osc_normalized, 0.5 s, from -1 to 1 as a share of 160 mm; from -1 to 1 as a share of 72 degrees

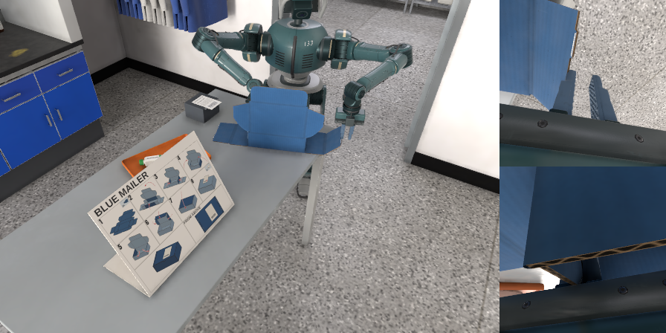R 521 -128 18, 50 1 -87, -2 100 0, 2. L 494 267 56, 0 1 -100, -1 100 1, 19. Base. Camera 1785 123 964, -74 -15 -66, -20 98 0

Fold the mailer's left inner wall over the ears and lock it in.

[0.000, 0.000, 0.000, 0.000, 0.000, 0.000, 0.98, 0.011, -0.436, 0.430, 0.001, -0.002, -0.003, 0.06, 0.000, 0.000, 0.000]
